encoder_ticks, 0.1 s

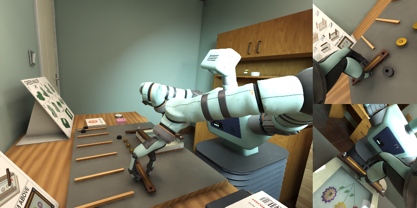R joints 115 46 -74 95 -87 126 34, 435 -53 887, -2 1 -100, -100 -2 2, 15, tips 12 24 104, 18 52 105, 3 53 105. L joints 131 64 -108 105 -125 66 -121, 638 149 852, 0 0 -100, -100 0 0, 15, tips 12 -25 104, 17 -52 105, 4 -53 105. Torso joints 87. Base. Camera 783 514 1131, -43 -88 -19, -90 43 5
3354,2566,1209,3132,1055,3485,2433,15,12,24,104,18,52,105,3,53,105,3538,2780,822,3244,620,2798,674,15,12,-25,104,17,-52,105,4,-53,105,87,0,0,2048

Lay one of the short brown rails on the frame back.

3350,2565,1208,3134,1054,3481,2435,17,13,24,104,18,53,105,3,53,105,3538,2780,822,3243,621,2798,674,1,14,-40,99,17,-42,102,4,-50,104,87,0,0,2048
